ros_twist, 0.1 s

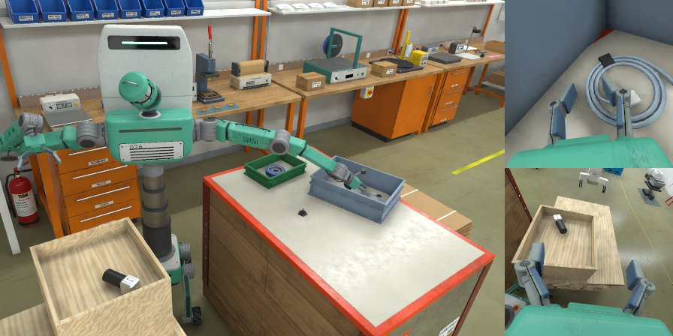R 373 -424 1222, 84 22 -50, 26 -96 2, 116. L 294 1093 913, 7 82 -57, 100 -9 0, 44. Base. Camera 1877 -13 2041, -83 25 -50, 25 97 6

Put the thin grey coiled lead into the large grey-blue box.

right_twist: {linear: {x: 0.000, y: 0.000, z: 0.000}, angular: {x: 0.00, y: 0.00, z: 0.00}}
right_gripper: {position: 0.116}
left_twist: {linear: {x: -0.003, y: -0.050, z: 0.156}, angular: {x: 0.00, y: 0.00, z: 0.00}}
left_gripper: {position: 0.044}
cmd_vel: {linear: {x: 0.000, y: 0.000}, angular: {z: 0.00}}
